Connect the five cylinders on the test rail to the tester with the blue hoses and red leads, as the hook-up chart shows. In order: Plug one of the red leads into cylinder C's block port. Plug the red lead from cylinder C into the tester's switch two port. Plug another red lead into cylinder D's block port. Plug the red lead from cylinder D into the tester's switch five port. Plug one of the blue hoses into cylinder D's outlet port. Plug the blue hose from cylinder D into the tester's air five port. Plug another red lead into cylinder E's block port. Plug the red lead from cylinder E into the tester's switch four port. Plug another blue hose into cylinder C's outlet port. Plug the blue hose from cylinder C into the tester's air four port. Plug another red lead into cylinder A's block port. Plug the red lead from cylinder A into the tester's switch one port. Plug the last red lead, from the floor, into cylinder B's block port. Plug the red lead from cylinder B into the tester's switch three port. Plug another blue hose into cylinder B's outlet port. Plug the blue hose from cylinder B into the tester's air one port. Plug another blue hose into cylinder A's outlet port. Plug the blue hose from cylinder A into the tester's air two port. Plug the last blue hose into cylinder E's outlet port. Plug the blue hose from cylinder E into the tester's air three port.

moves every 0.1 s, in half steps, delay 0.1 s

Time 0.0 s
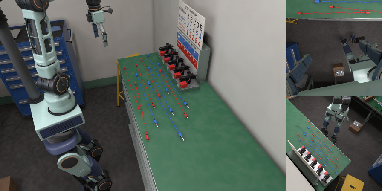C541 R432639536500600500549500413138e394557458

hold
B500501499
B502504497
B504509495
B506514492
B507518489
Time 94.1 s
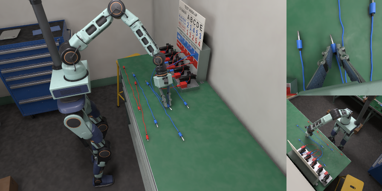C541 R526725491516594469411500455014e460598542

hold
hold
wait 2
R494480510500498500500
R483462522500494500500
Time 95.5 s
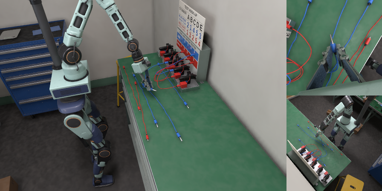C541 R497705518532593484453500412014e424566540

R521428594500458500500
R550432589500464500500
R572438583501468502500
R588440578500472500500
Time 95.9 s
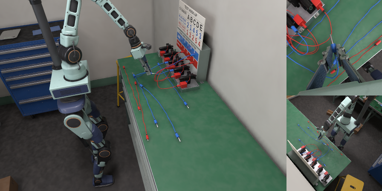C541 R501692536535593492479500402014e416563537

R590446572502474499500
R590452572502474499500
R596458571502476499500
R600466571501478497500
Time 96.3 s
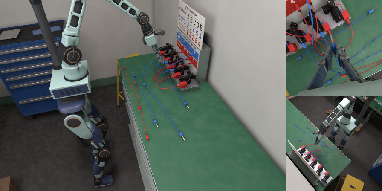C541 R521679553535594500500500400014e424566539

R605474570501478497500
R605486568503480498500
R600506559503482498500
R590526549502486496500
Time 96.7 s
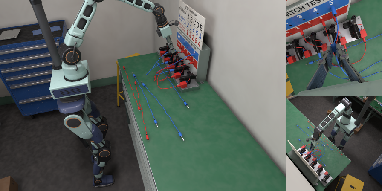C541 R546673569534594506518500402014e444581544

R562538530
R533536513
R513522502501500497500
hold
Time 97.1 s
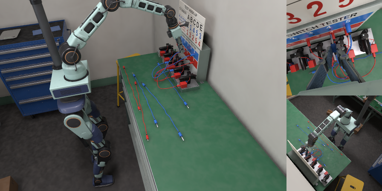C541 R557681575535593508522500403014e452590546

R500500500
hold
hold
R507502500
R514502501498498501500
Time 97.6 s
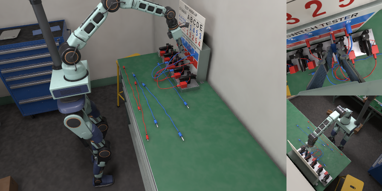C541 R557681575535593508522500403014e452590546

R517500501
R514498503
R511500503
R509500504
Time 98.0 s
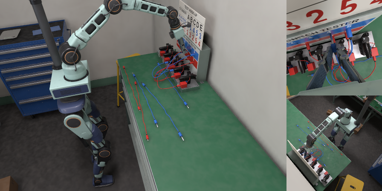C541 R561681575534594508523500403014e455594547

R505500501
hold
R500500500
hold
R503500501
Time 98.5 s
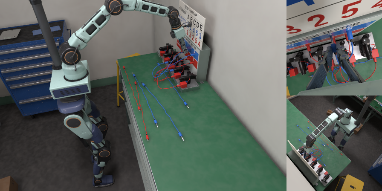C541 R562681575534594508523500403014e456594547

R508500502
R515500502502500499500
R519498505
R522498506
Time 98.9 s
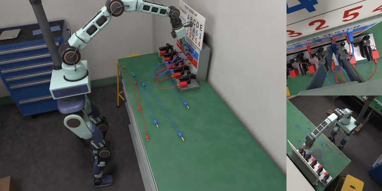C541 R563681576534594508523500403014e457596547

R526498505
R524496505
R527498507
R530498508
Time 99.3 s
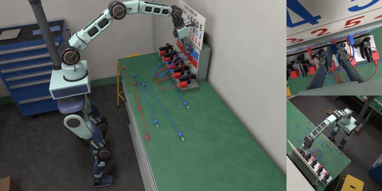C541 R567681576533594508523500403014e461601547

R524498505
R518498503
hold
hold
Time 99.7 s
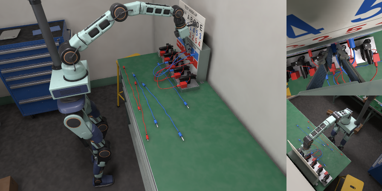C541 R568681577533594508523500403014e462603547

R505498501
R497500499
R495500499
R495500499
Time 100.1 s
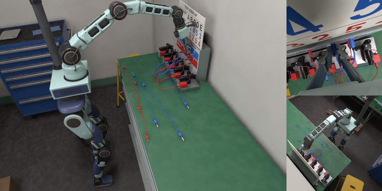C541 R568681577535593509523500403014e460601547

hold
hold
R500498500500500500500
hold
hold
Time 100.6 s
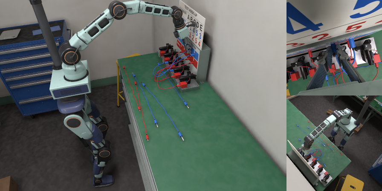C541 R568681577535593509523500403014e460600547

hold
R497498499500500500510
R497498499500500500507
hold
R500500500
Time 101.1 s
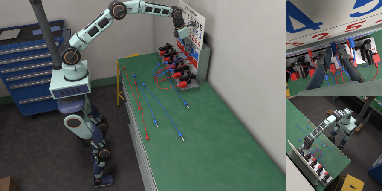C541 R567681577535593509523500403021e460600547

hold
hold
hold
R488482495500502500496
R473462490
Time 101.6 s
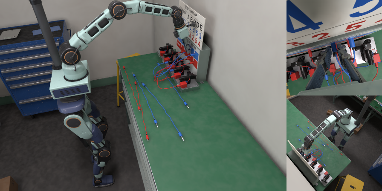C541 R567681577535593509523500403021e459598547

R443450475498506501500
R418454460499514503504
R405460450499518503500
R404468436498522504500
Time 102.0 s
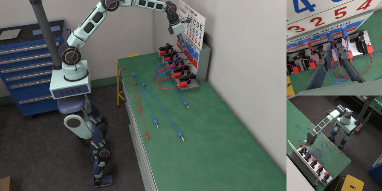C541 R553671570536593506516501401020e444581544

R411484420498526504500
R424502403499532503500
R442522390499534503500
R454534388499534503500
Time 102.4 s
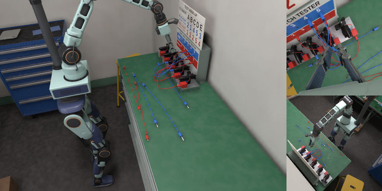C541 R535669552536593499495501400021e430569538

R462538390499536503500
R463538387499536503500
R462538385499536503500
R462540385498536501500
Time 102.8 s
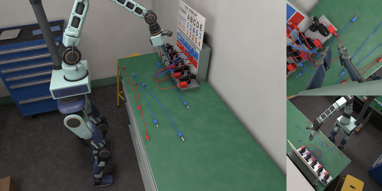C541 R528676531534594491472501404021e428567535

R462538390498534501500
R462538390498534501500
R463538387498536501500
R463538387498536501500
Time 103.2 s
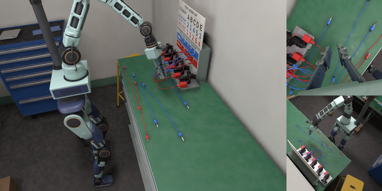C541 R518685503529594482445501416021e430567531

R462538390498536501500
R461538388500536500500
R460538386500534500500
R463538387498534501500
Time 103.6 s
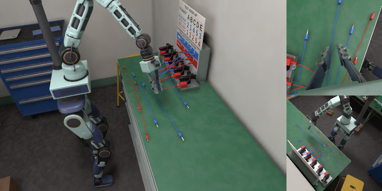C541 R509694478523594475424501434021e436570525

R462538390498534501500
R463538387497536499500
R462536390499534498500
R462538392500534500500
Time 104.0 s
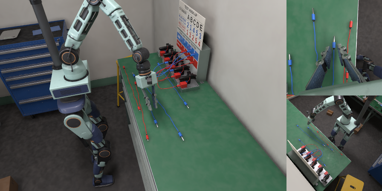C541 R501702453515594469410500457021e445576516

R465540398498532501500
R469542409497528499500
R480540442499518498500
R492534475500508500500
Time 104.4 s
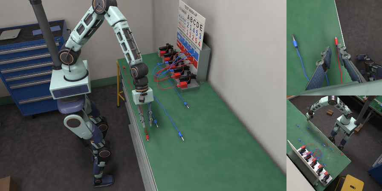C541 R493711432508594466402500478021e453584505

R500520496
R500506500
R498500501
hold
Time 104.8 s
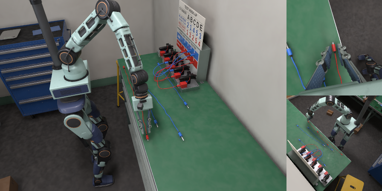C541 R493715431507594467402500480021e455586504

hold
hold
hold
R503500501
hold
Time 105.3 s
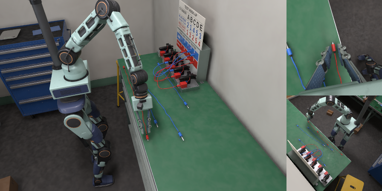C541 R493715431507594466402500480021e455586505

hold
hold
R502512499499504498500
R504526500499508498500
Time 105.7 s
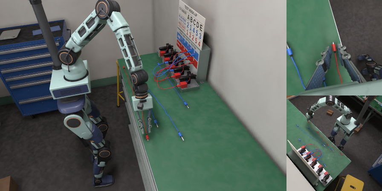C541 R493716431507594466402500481021e455587505

R505538501500508500500
R505540501500506500500
R502534499
R502522499
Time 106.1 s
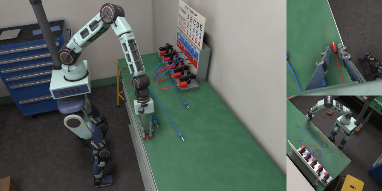C541 R494724431505594466401500485021e460592504

R501512502
hold
hold
R500500500500500500479
hold
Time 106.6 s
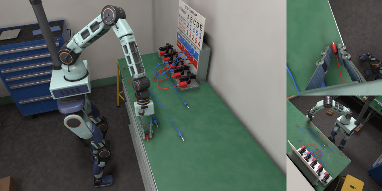C541 R494725431506594466401500485021e460593503

hold
hold
hold
hold
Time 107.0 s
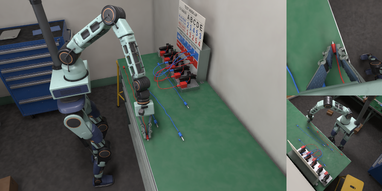C541 R494725431506594466401500485012e461593503

hold
hold
R498478501
R499456510500498500500
R501454548500488500500
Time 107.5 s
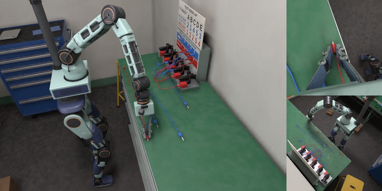C541 R494724431506594465401500485012e460592504

R502466590500480500500
R503480615498474501500
R502492625500472500500
R502496629501470502500
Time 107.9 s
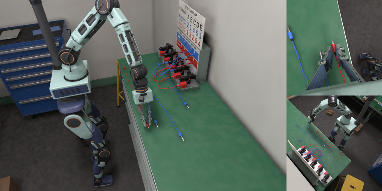C541 R495716448511593466404501472012e453583515

R502496629501470502500
R502496629501472502500
R503496626501472502500
R502496625500470500500
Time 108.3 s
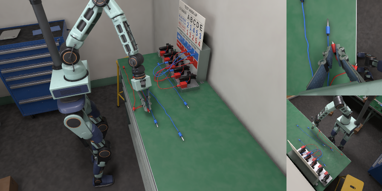C541 R496715476518593469413500451012e445578531

R501496627502470499500
R503496626503472501500
R503494626501472502500
R503494626500470500500
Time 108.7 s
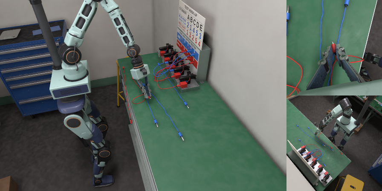C541 R497714508525594475428501431012e434575548

R501496627500470500500
R501496627502470499500
R502496629502470499500
R503496626501472502500
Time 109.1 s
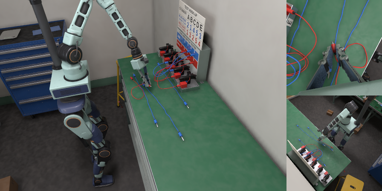C541 R497713536530593481445500416012e425576560

R502496625501472502500
R502494629500470500500
R501494627502470499500
R501496627502470499500
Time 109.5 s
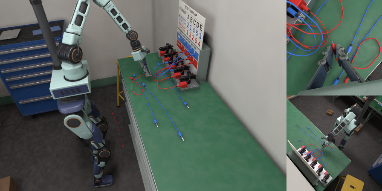C541 R498711564533593487465500406012e418579568

R502496625502470499500
R502496629502470499500
R502496629500470500500
R503494626500470500500
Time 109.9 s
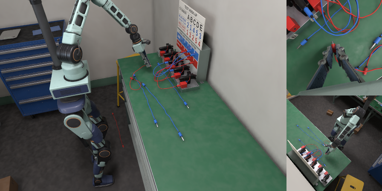C541 R498711592536593495486500401012e416583575

R503494626503470501500
R506498627503470501500
R514504622502470499500
R540518599502474499500
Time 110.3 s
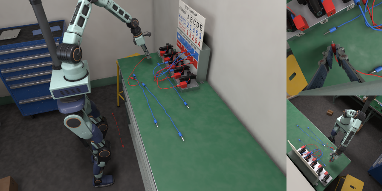C541 R499710620535594503509499400012e418591581

R565528573502478499500
R562530542503486501500
R546522522504492500500
R524510509503496498500
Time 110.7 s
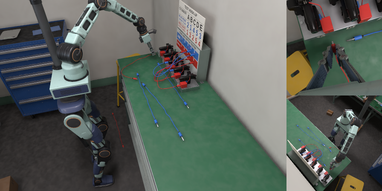C541 R511715634534594507523499403012e429603584

hold
hold
hold
R502500499
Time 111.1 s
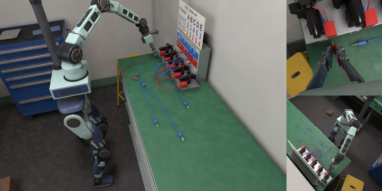C541 R513716635535593509524500403012e430603584

R506500499
R512500497
R518500499
R517500501
